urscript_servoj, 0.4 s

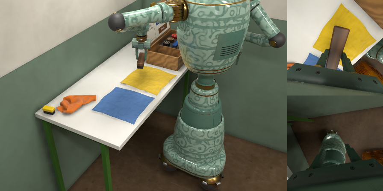R joints -49 20 2 138 45 -101 95, 106 -291 32, 0 0 -100, -77 -64 0, 64. L joints 90 89 -122 143 83 -83 51, 230 341 158, 1 1 -100, -54 -84 -1, 41. Torso joints 419. Base. Camera -1331 1099 1075, 74 -36 -57, -45 -90 0
servoj([-0.8518, 0.3502, 0.0357, 2.4052, 0.7869, -1.7696, 1.6551]) # right
rq_move(107) # right
servoj([1.5686, 1.5526, -2.1327, 2.4914, 1.4455, -1.4401, 0.8836]) # left
rq_move(160) # left
set_torso([0.419])
set_base([0.000, 0.000, 0.0000])

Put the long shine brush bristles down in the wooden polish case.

servoj([-0.8515, 0.3507, 0.0358, 2.4022, 0.7867, -1.7660, 1.6530]) # right
servoj([1.6154, 1.1276, -2.1218, 2.4690, 1.5167, -1.4710, 1.0103]) # left
rq_move(183) # left
